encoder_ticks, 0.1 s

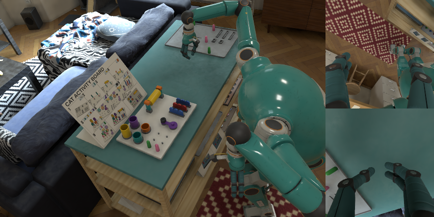R joints 103 124 -65 114 113 -90 -23, 384 -464 919, 2 2 -100, 75 67 3, 22, tips 0 -20 145, 12 19 147, -12 19 146. L joints 135 132 -60 135 -47 115 -46, 241 378 1007, 0 0 -100, 0 -100 0, 126, tips 0 75 145, 12 -74 147, -12 -74 147. Torso joints 326. Base. Camera 342 900 1923, 13 -68 -72, -99 -4 -14
3224,3453,1310,3343,3332,1022,1787,22,0,-20,145,12,19,147,-12,19,146,3588,3546,1366,3585,1512,3352,1520,126,0,75,145,12,-74,147,-12,-74,147,326,0,0,2048

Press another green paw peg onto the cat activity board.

3230,3542,1249,3320,3340,1036,1665,22,0,-20,146,12,19,147,-12,19,147,3587,3547,1364,3587,1510,3350,1519,126,0,75,145,12,-74,147,-12,-74,147,327,0,0,2048
